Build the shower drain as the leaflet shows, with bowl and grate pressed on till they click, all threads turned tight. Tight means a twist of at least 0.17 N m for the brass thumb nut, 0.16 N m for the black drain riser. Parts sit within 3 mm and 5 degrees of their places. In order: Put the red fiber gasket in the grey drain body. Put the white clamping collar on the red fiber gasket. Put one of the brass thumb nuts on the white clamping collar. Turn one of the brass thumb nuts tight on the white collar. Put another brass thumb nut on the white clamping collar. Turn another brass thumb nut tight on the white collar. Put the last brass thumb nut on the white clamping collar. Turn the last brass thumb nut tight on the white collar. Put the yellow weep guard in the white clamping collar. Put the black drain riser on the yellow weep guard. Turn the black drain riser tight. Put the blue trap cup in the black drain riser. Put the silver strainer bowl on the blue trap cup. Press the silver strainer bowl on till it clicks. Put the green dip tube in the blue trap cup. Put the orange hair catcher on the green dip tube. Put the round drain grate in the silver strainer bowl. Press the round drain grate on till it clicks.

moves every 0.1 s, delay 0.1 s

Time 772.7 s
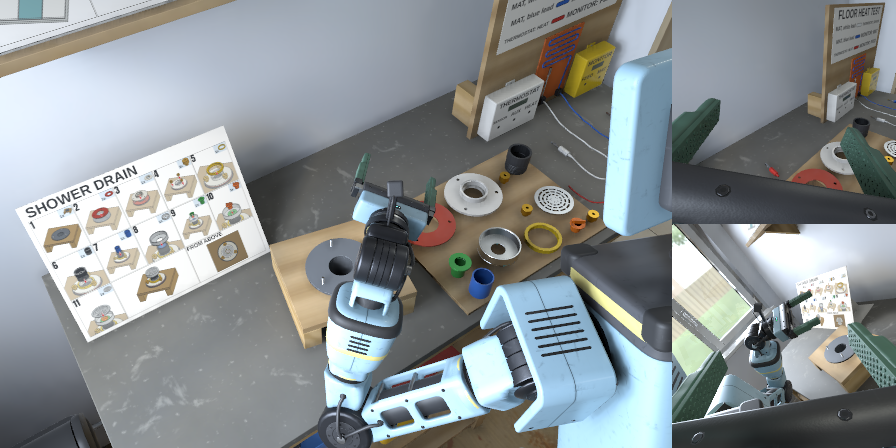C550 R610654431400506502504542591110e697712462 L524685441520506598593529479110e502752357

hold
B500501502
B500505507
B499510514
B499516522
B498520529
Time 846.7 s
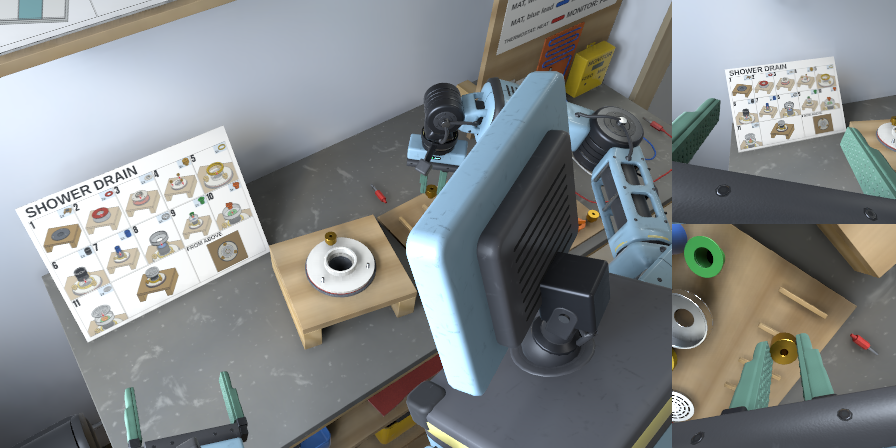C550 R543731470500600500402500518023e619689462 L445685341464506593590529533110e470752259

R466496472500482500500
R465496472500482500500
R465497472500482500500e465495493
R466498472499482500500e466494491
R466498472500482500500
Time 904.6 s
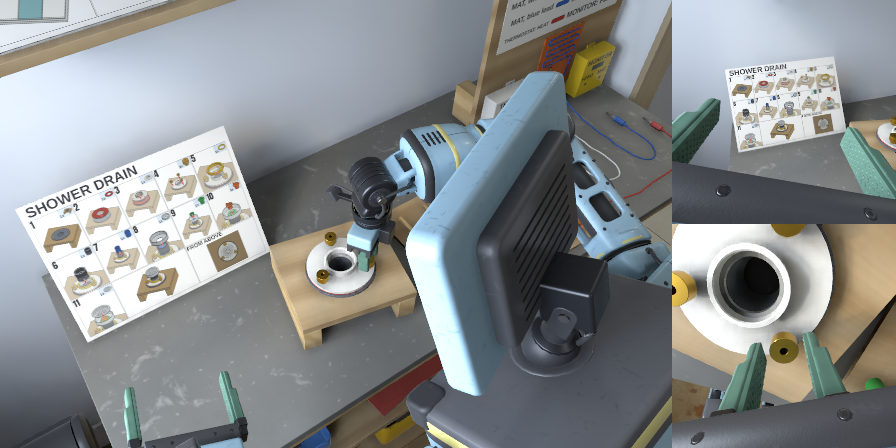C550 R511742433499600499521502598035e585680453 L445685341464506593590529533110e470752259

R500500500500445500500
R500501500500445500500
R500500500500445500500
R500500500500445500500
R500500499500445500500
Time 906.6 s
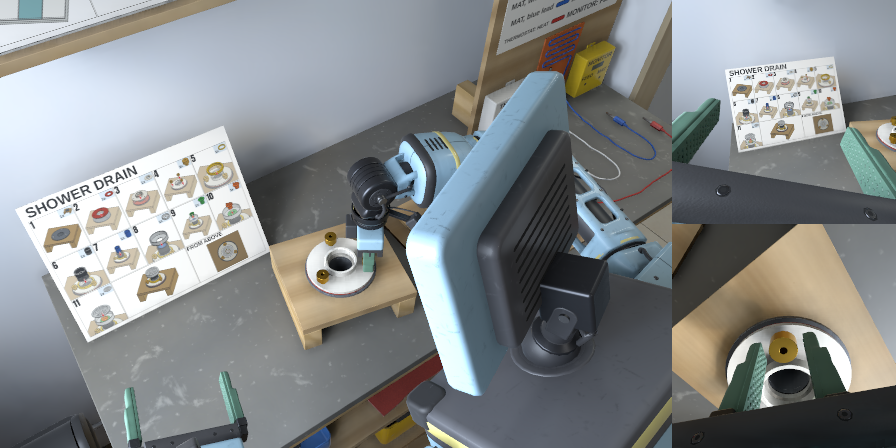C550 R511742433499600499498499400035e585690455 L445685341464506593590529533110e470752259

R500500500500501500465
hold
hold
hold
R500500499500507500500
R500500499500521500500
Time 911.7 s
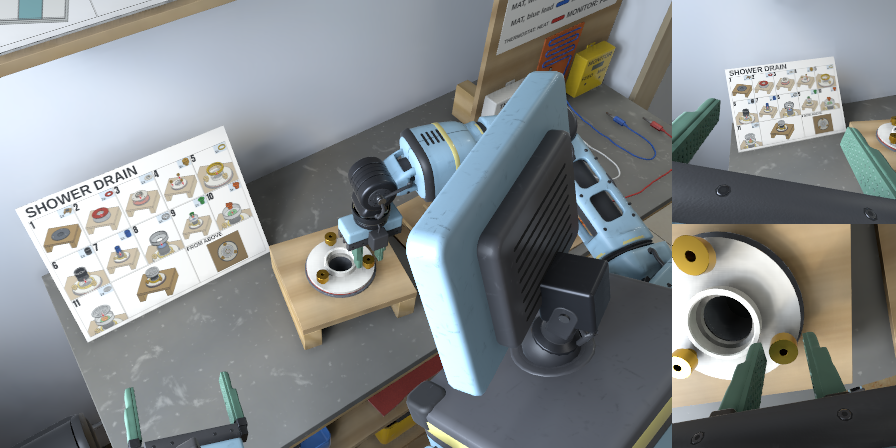C550 R511742433499600499587501550035e585677452 L445685341464506593590529533110e470752259

R500500500500446500500e499504501
R500501500500446500500
R500500500500445500500
R500501500500445500500
R500500500500445500500
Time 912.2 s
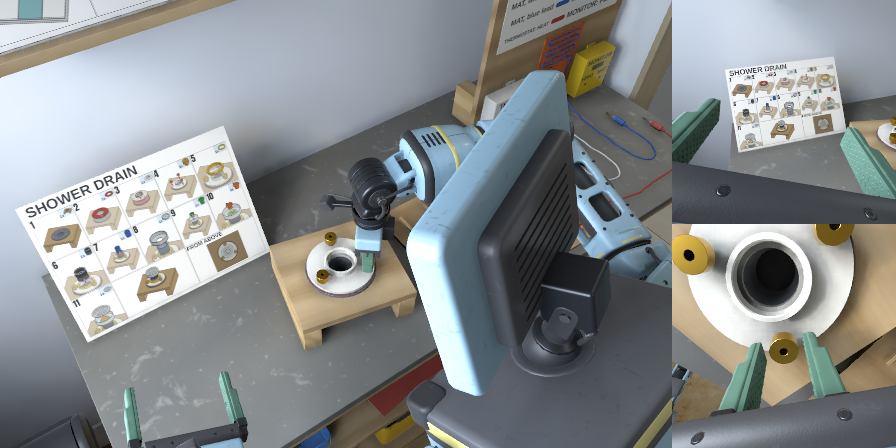C550 R511742433499600499490501600035e585682454 L445685341464506593590529533110e471752259

R500500500500445500500
R500500499500445500500
R500500500500446500500e499503500
R500500500500445500500
R500500500500445500500
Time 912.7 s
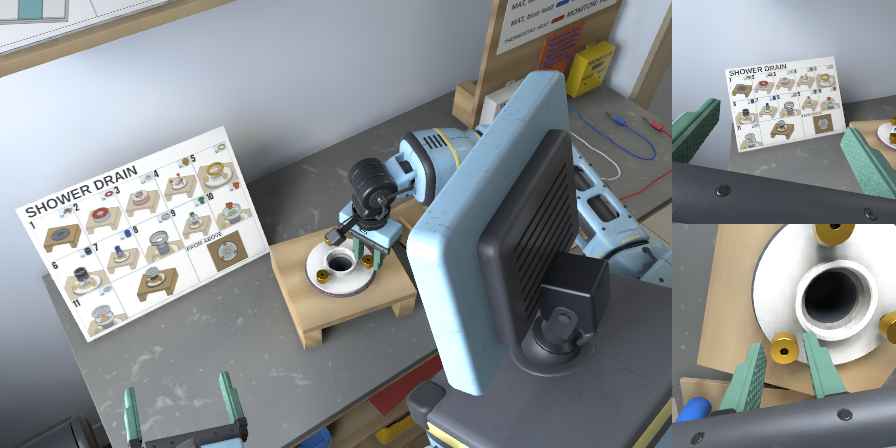C550 R511742433499600498414500551035e585685455 L445685341464506593590529533110e470752259

R500500499500445500500
R500500500500445500500
R500500500500446499500e499503500
R499500500500446500500
R499500499500445500500
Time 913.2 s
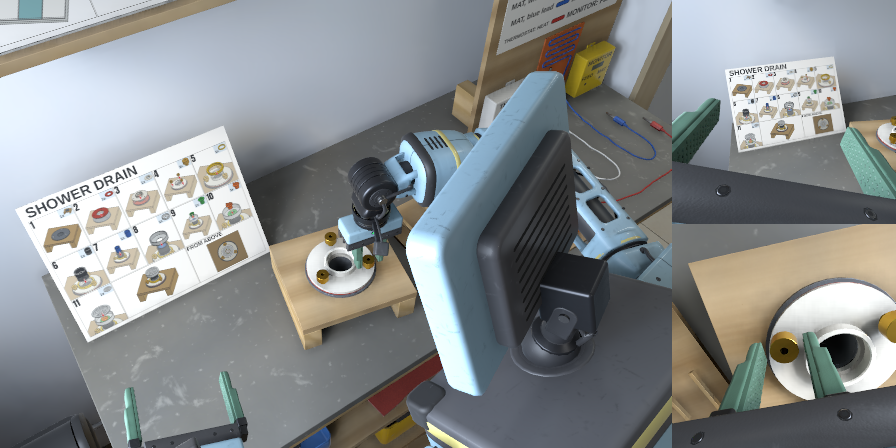C550 R511742433500600498418499443035e585688455 L445685341464506593590529533110e470752259

R500501500500445500500
R500500500500450500500
R500500500500460500500e500500500
R500500500500474500500
R500500500500489500500
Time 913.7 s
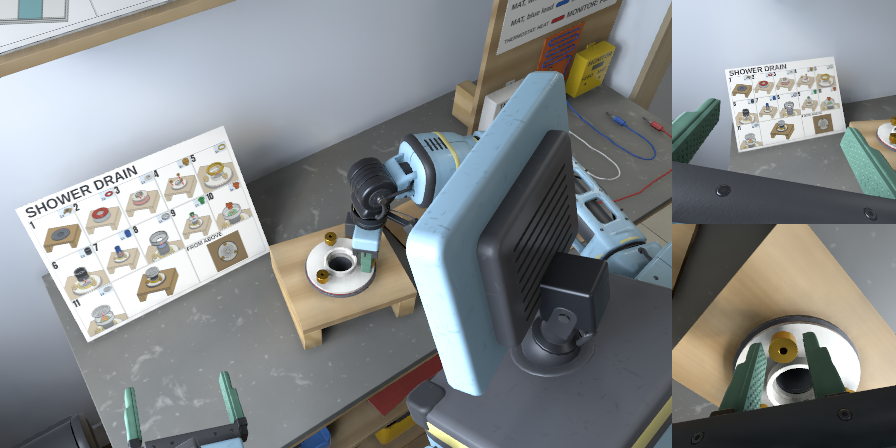C550 R511742433499600498492498400035e585690455 L445685341464506593590529533110e470752259

hold
R500500500500500500500
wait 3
R501500500501500500465
hold
hold
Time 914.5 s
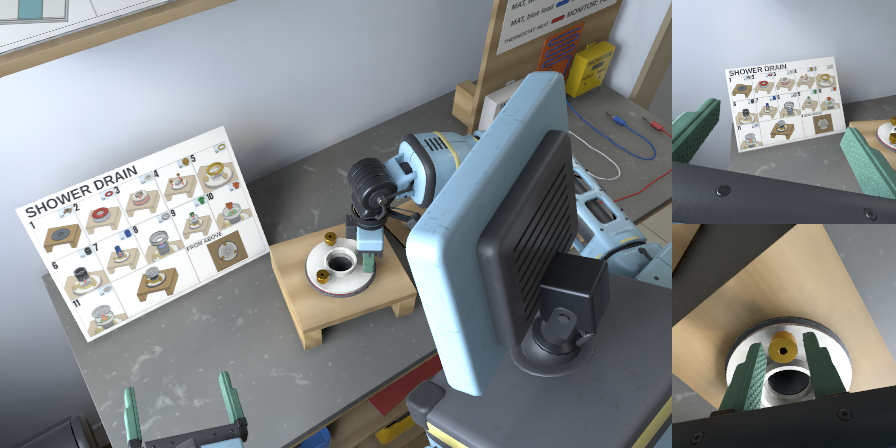C550 R511742433499600499498499400029e585690455 L445685341464506593590529533110e470752259

hold
R500500500500508500500
R500500500500522500500
R500500500500536500500
R500500500500547500500
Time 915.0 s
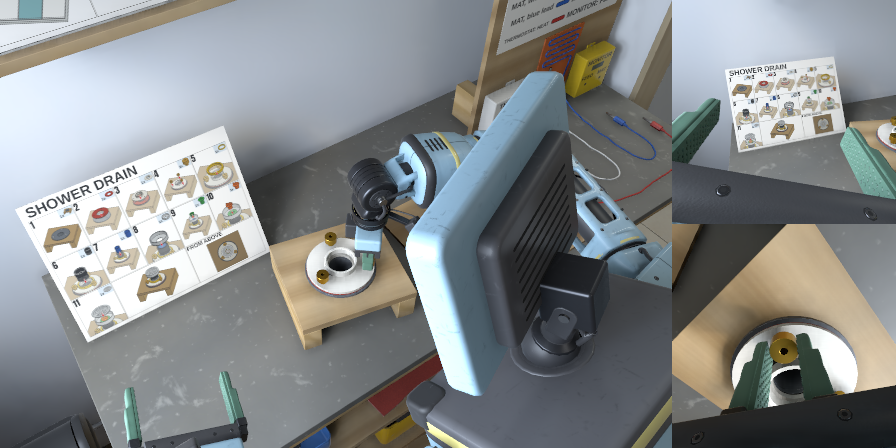C550 R511742433499600499475499403024e585690455 L445685341464506593590529533110e470752259

R500500500500552500500e500494499
R500500500500554500500
R500500500500555500500
R500500500500555500500e502494500
R500500500500555500500
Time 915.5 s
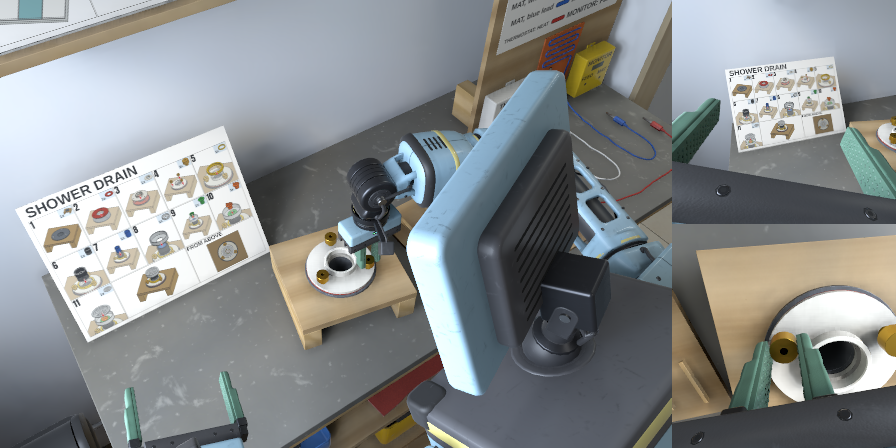C550 R511742433500600499405500468024e585687455 L445685341464506593590529533110e470752259

R500500500500555500500
R500500500500555500500
R500500500500555500500e502493499
R500500500500555500500
R500500500501555500500
